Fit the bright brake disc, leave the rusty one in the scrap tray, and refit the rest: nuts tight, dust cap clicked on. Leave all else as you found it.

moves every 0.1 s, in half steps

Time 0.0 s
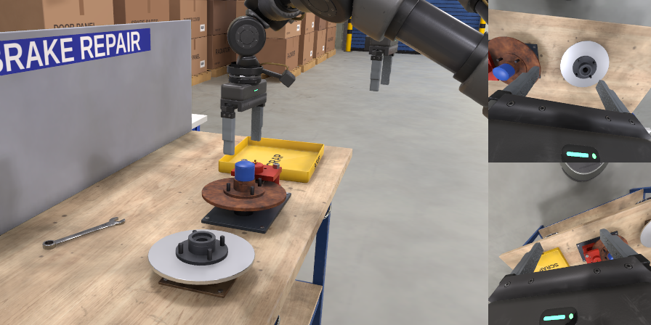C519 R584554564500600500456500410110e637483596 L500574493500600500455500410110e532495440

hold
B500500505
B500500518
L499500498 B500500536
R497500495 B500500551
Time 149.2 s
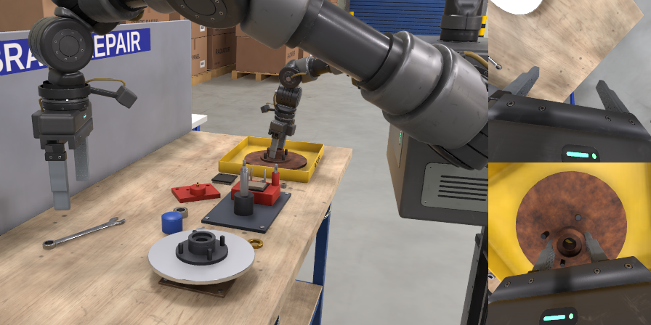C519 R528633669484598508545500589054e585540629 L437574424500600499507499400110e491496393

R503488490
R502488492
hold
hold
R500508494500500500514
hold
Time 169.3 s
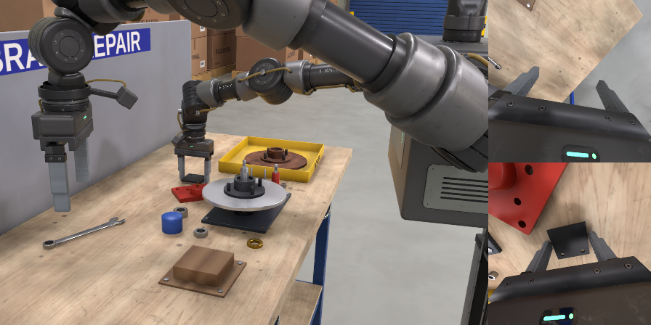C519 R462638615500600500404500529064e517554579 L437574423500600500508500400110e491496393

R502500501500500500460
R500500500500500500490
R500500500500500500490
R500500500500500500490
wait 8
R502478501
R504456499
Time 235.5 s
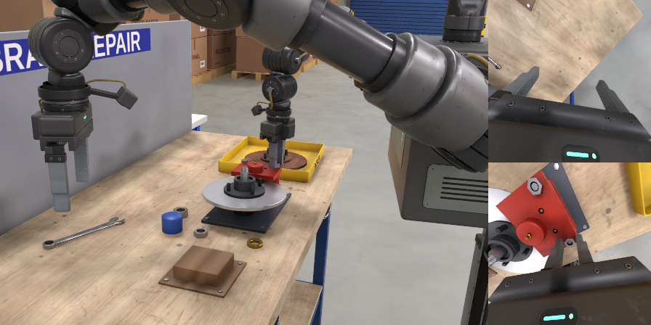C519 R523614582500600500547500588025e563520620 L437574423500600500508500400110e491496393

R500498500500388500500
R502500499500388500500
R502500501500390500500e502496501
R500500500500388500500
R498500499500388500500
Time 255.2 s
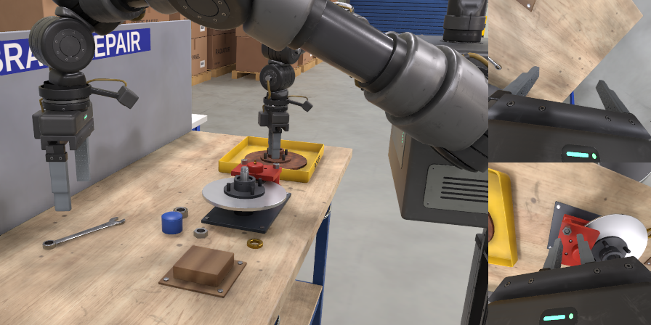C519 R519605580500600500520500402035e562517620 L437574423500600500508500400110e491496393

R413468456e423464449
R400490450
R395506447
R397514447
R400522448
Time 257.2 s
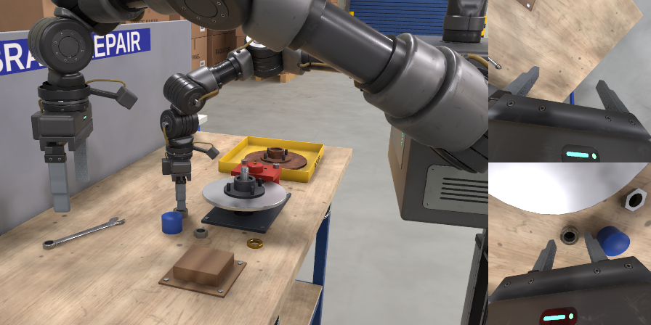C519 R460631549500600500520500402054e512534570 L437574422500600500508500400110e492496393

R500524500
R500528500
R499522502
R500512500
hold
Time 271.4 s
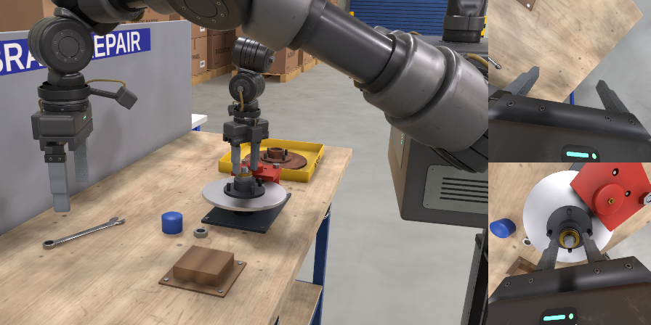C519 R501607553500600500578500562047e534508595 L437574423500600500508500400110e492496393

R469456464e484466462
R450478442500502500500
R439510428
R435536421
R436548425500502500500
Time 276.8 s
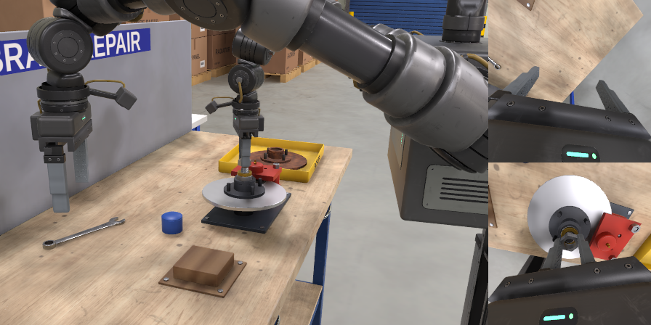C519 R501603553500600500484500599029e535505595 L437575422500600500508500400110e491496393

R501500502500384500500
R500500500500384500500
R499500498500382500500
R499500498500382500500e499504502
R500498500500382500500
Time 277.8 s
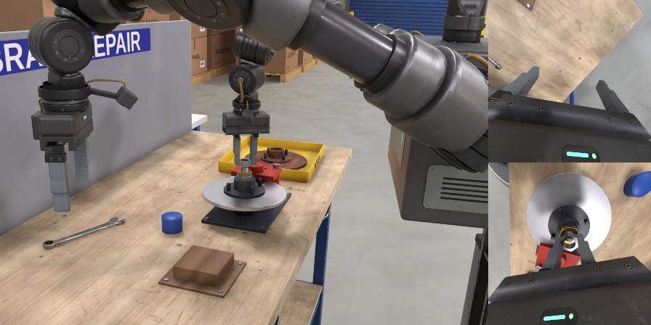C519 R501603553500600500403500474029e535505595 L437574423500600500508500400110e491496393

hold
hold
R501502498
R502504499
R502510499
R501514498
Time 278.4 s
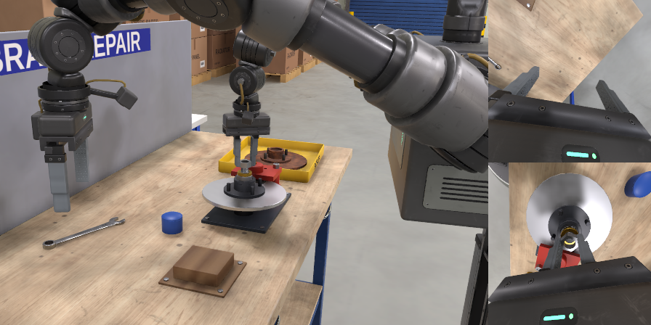C519 R501605553500600500403500474029e535506595 L437574423500600500508500400110e491496393

R500516500
R500512500
R500506500
hold
hold
hold
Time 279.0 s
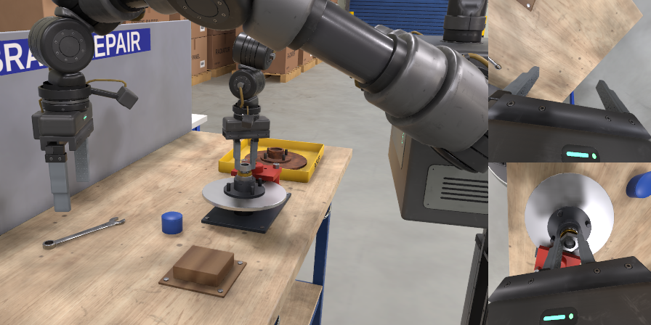C519 R501606553500600500403500474029e534507595 L437574422500600500508500400110e491496393

R500504500500542500500
R500504500500586500500
R500504500500610500500e499508504
R502504501500612500500
R502504501500614500500
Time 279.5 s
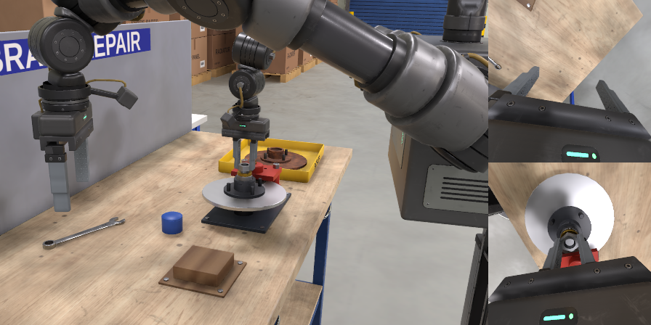C519 R501606553500600500408500540029e534509596 L437574423500600500508500400110e491496393

R502504501500614500500
R502504501500614500500e500510506
R502504501500612500500
R502504501500612500500
R502504501500612500500e500512506
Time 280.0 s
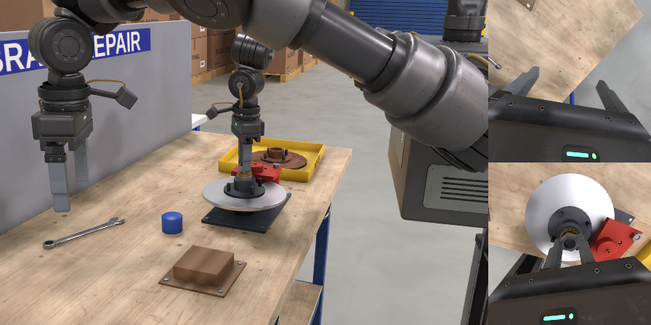C519 R501606553500600500483500598029e534512597 L437574422500600500508500400110e491496393

R502504499500612500500
R502504499500612500500e501506504
R502504499500614500500
R502504499500612500500
R502504499500612500500
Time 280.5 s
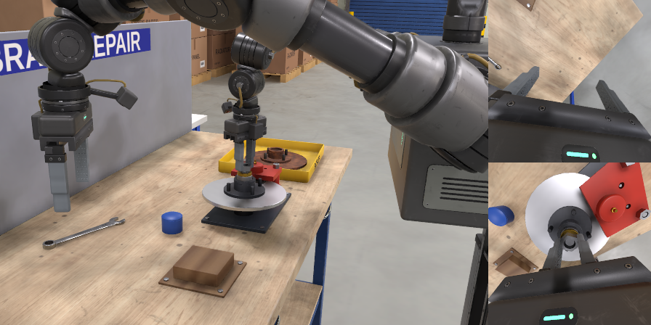C519 R501606553500600500573500569029e534514598 L437574423500600500508500400110e491496393

R502504499500612500500e499510504
R502504499500614500500
R502504499500612500500
R501502498500612500500e500502500
R501502498500612500500e500484494
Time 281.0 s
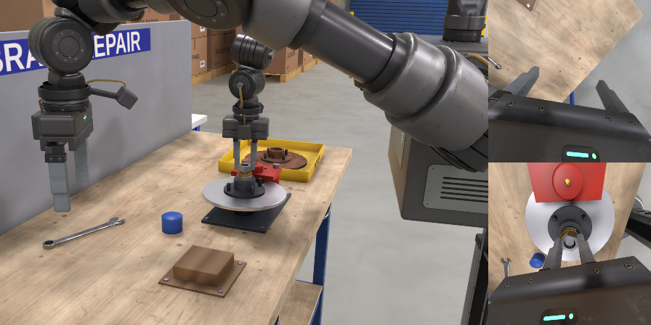C519 R501607553500600500597500477029e534516599 L437574423500600500508500400110e491496393

R501502498500612500500
R501502498500612500500e500498500
R501502498500612500500
R501502498500612500500
R501502498500610500500
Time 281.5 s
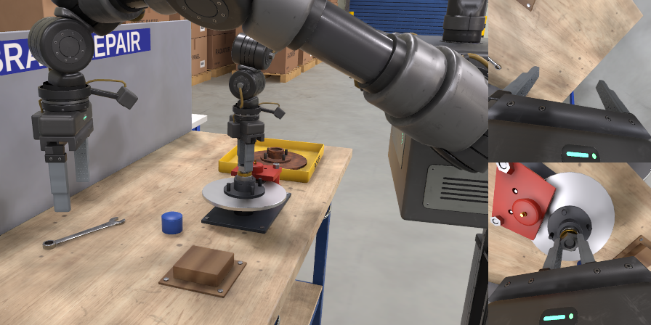C519 R501607553500600500544500410029e534515599 L437574423500600500508500400110e491496393

R499502498500604500511e499504502
R498502499500568500500
R498502499500528500500
R500502500
hold
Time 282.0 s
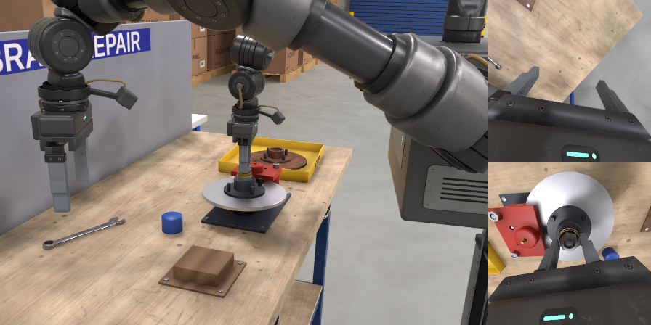C519 R501607553500600500485500401040e534516599 L437574422500600500508500400110e492496393

hold
hold
R500500500500456500500
R500500500500412500500
R500500500500390500500
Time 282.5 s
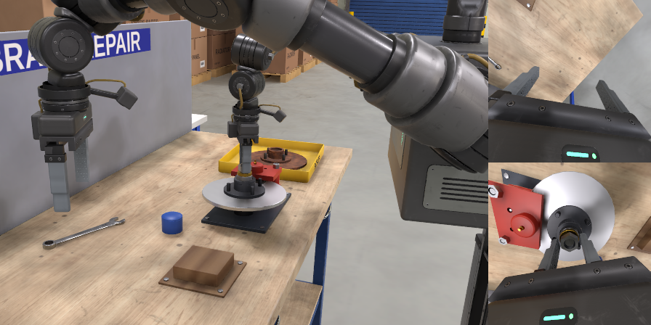C519 R501607553500600500525500403040e534516599 L437574423500600500508500400110e492496393

R500498500500388500500e499490496
R500498500500388500500
R500500500500390500500e501486496
R502502499500390500500
R500500500500388500500
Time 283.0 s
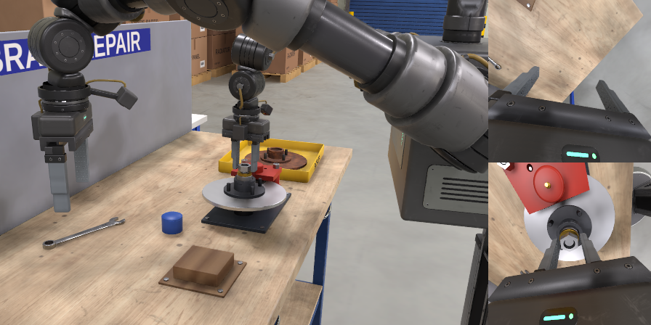C519 R501607553500600500595500467040e534513598 L437574423500600500508500400110e491496393

R500498500500388500500
R500500500499388502500e501488496
R500500500499388502500
R500500500500388500500
R501498498500388500500
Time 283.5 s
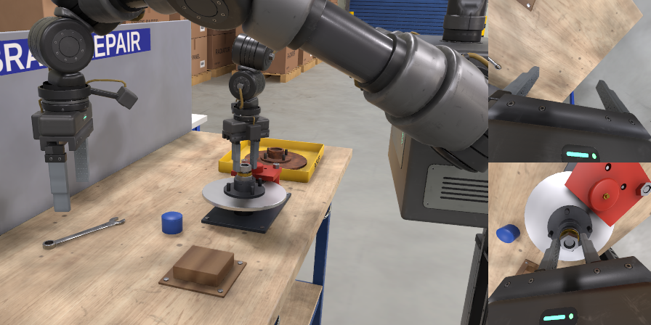C519 R501607553500600500579500562040e534511597 L437574423500600500508500400110e491496393

R500500500500388500500e500488494
R500500500500388500500
R502500501502388501500
R500498500499388502500e503486497
R500500500500388500500
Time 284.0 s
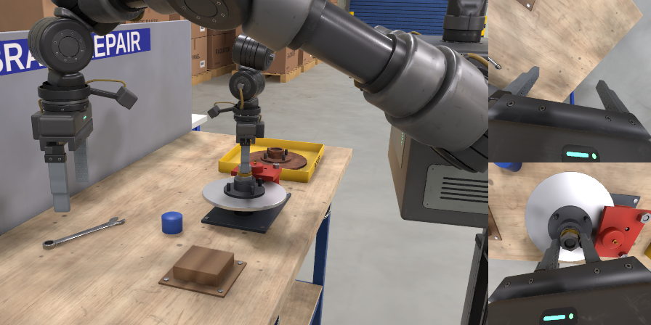C519 R501607553500600500491500600040e534509596 L437574423500600500508500400110e491496393

R500500500500390500500
R500500500500390500500
R500500500500388500500
R502500501500388500500
R502500501500388500500e501506504
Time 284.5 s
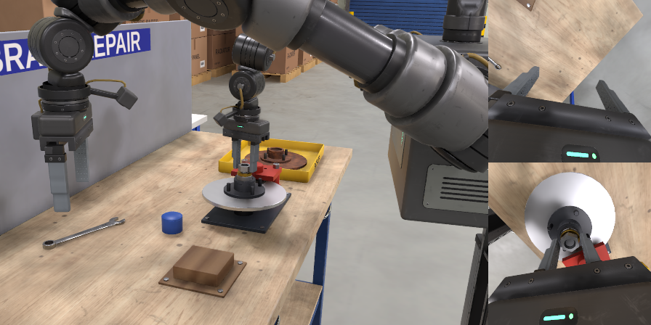C519 R501607553500600500412500547040e534507595 L437574423500600500508500400110e491496393

R500498500500388500500
R500500500500388500500
R500500500500394500500
R500500500500420500500
R499498502500448500500
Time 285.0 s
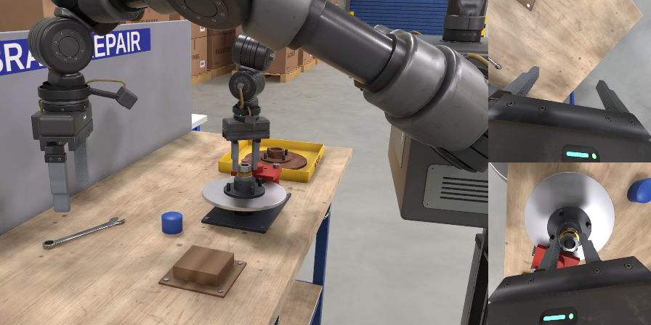C519 R501607553500600500407500464040e534507595 L437574423500600500508500400110e491496393

R499498502500476500500
hold
hold
R501500498500500500460
hold
hold
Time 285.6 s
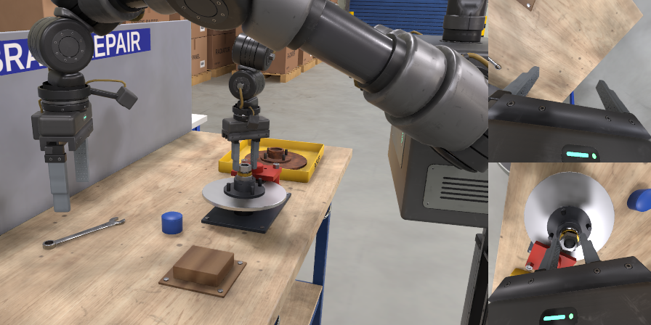C519 R501607553500600500409500458031e534507595 L437574423500600500508500400110e491496393

hold
hold
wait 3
R502500501500546500500e502496501
R502500501500592500500
R502500501500612500500
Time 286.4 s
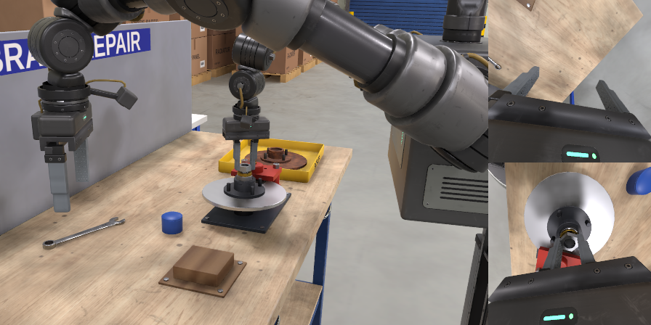C519 R501607553500600500401500487029e534507595 L437574422500600500508500400110e491496393

R500500500500614500500
R500500500500616500500
R500500500500616500500e501506504
R502500501500616500500
R502500501500614500500
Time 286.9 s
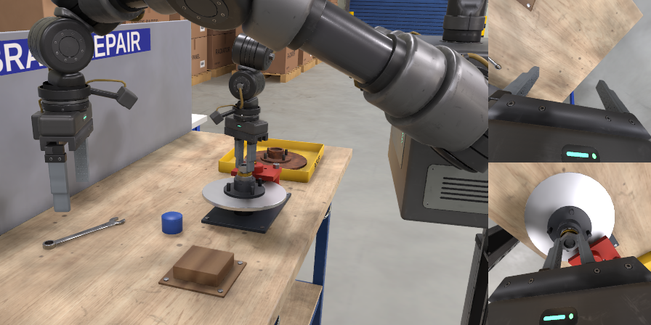C519 R501607553500600500437500578029e534510597 L437574423500600500508500400110e491496393

R502498501500614500500
R502498501500614500500e499506502
R502498501500616500500
R502498501500616500500
R502498501500614500500e501508504
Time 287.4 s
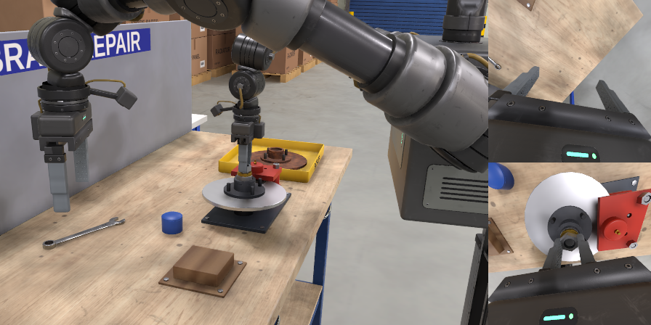C519 R501607553500600500534500594029e534513598 L437574422500600500508500400110e491496393

R502498501500614500500
R502498501500616500500
R502498501500616500500e501502502
R502498501500616500500
R502498501500616500500
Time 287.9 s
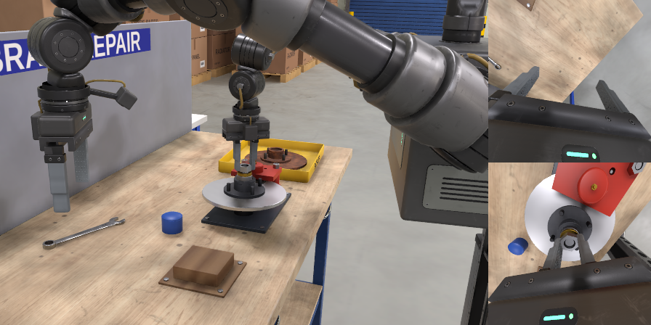C519 R501607553500600500598500520029e534514599 L437574422500600500508500400110e491496393

R502498501500616500500
R502498501500616500500e501494498
R502498501500614500500e502480494
R502498501500614500500
R502498501500616500500
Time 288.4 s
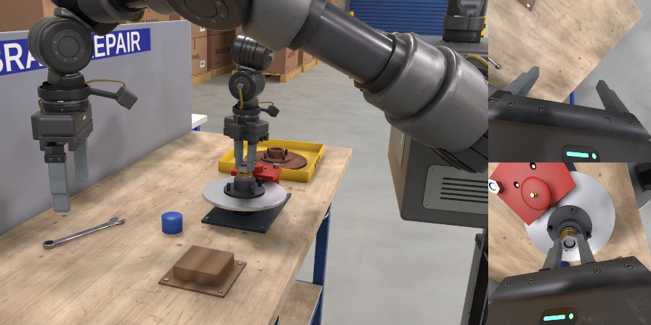C519 R501607553500600500569500427029e534514598 L437574422500600500508500400110e492496393

R502498501500616500500e499506502
R502498501500616500500
R502498501500608500511
R502498501500570500500
R502498501500528500500
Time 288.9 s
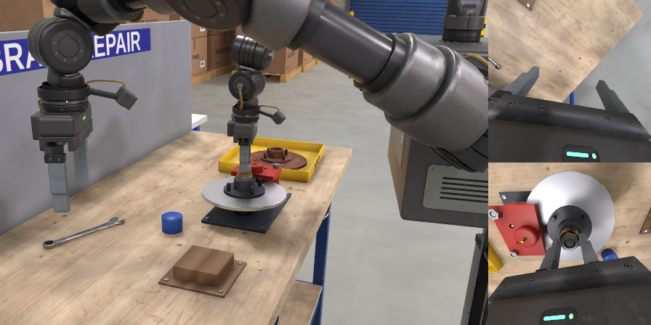C519 R501607553500600500485500401040e534517599 L437574423500600500508500400110e491496393

R500498500
hold
hold
R500500500
hold
hold
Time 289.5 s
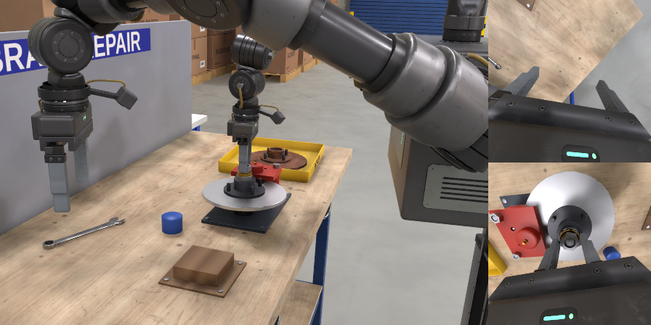C519 R501607553500600500483500401040e534516599 L437574423500600500508500400110e491496393

R500500500500456500500e501492498
R500500500500412500500
R500500500500388500500
R501500498500388500500e499488496
R500500500500388500500
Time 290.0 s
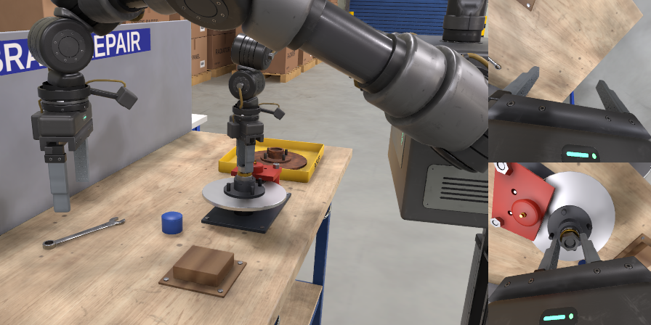C519 R501607553500600500542500409040e534515599 L437574422500600500508500400110e491496393

R502500501500386500500
R500498500500386500500e501490496
R500498500500388500500
R500500500500388500500
R500500500500386500500e499490496
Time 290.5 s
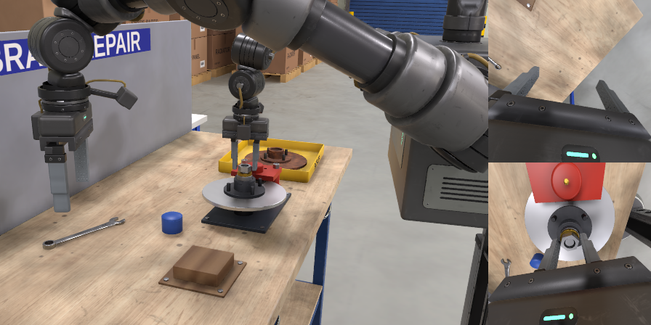C519 R501607553500600500600500496040e534513598 L437574423500600500508500400110e491496393

R500500500500386500500
R500500500500386500500
R501500498499388502500e503486497
R500498500499388502500
R502498501500386500500
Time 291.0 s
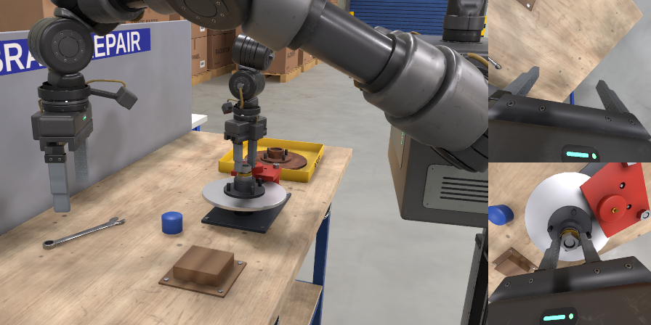C519 R501607553500600500557500582040e534509597 L437574423500600500508500400110e491496393

R500500500500386500500
R500500500500388500500e500490494
R500500500500386500500
R500500500500386500500
R502500501500388500500e500488494
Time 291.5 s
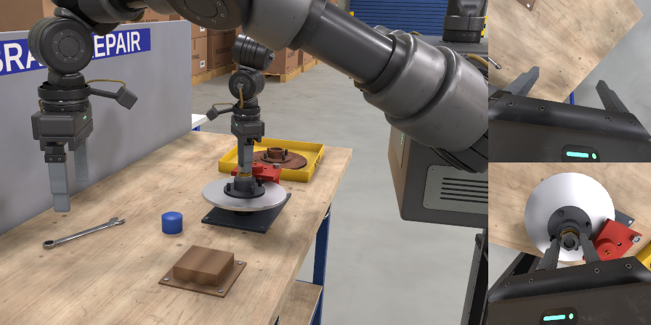C519 R501607553500600500460500592040e534508595 L437574423500600500508500400110e492496393

R500500500500388500500e500498500
R500498500500386500500
R500500500500386500500
R500500500500388500500
R500500500500386500500
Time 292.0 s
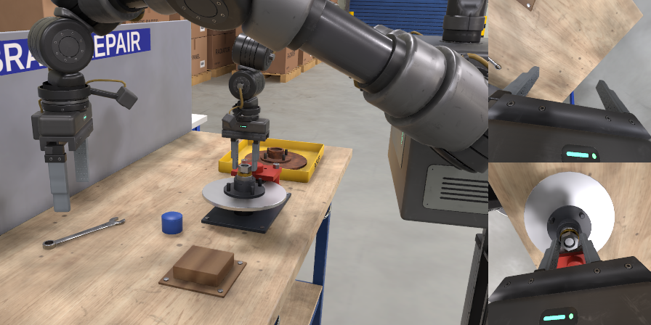C519 R501607553500600500401500516040e534507595 L437574423500600500508500400110e491496393

R500498500500390500500
R500500500500418500500
R502502499500450500500
R502502501500476500500
hold
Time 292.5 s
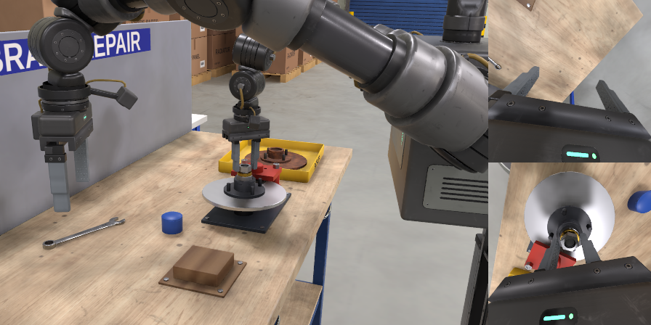C519 R501607553500600500411500455040e534506595 L437574423500600500508500400110e491496393

hold
R500500500500502500460
hold
hold
hold
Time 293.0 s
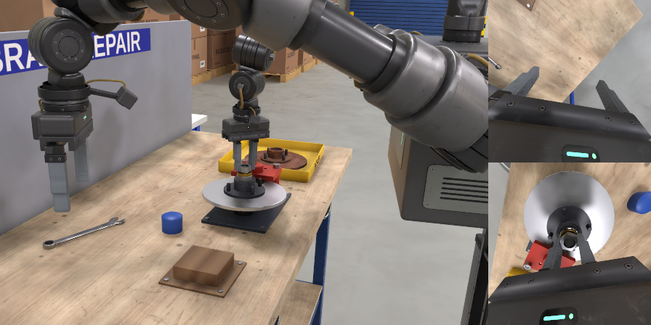C519 R501607553500600500411500455029e534506595 L437574423500600500508500400110e491496393

hold
hold
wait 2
R502500501500546500500
R502500501500590500500
R502500501500614500500e499504502
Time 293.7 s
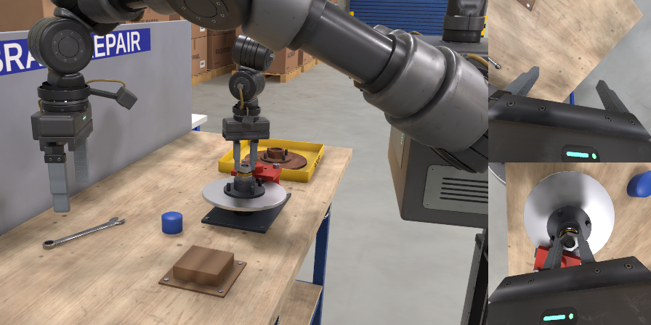C519 R501607553500600500401500484029e534507595 L437574422500600500508500400110e491496393

R500500500500616500500
R500500500500616500500
R500500500500616500500
R500500500500616500500
R500500500500616500500e501506504
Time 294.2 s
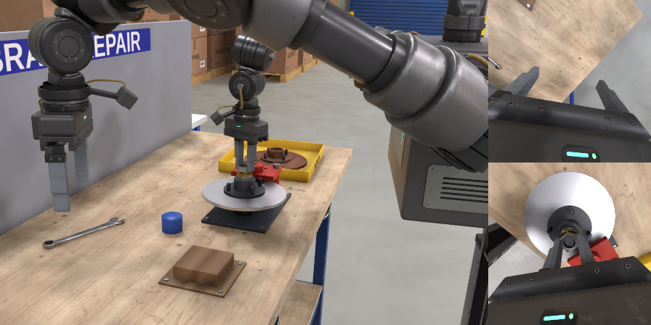C519 R501607553500600500435500576029e534510597 L437574423500600500508500400110e491496393

R500500500500616500500
R500500500500614500500
R500500500500614500500
R500498500500616500500e501506504
R499498502500616500500
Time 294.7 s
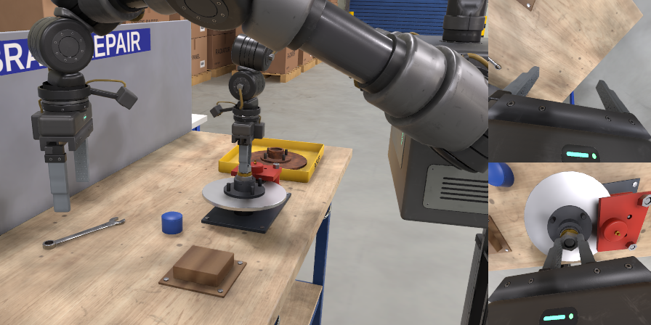C519 R501607553500600500531500595029e534512598 L437574423500600500508500400110e491496393

R499498502500618500500
R499498502500618500500e503504505
R499498502500616500500
R499498502500616500500
R499498502500616500500
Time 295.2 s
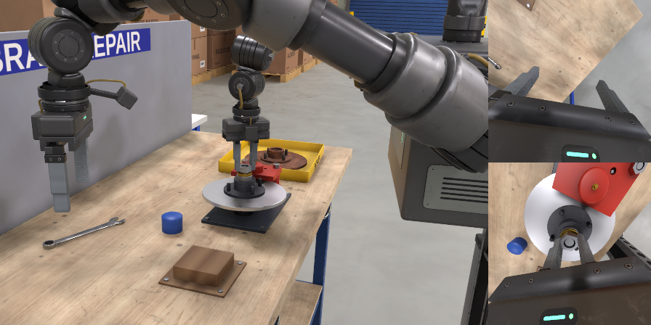C519 R501607553500600500598500522029e534515599 L437574422500600500508500400110e491496393

R501498502500618500500e501506502
R501498502500616500500
R501498502500616500500e501494498
R501498502500616500500e500484494
R501498502500616500500
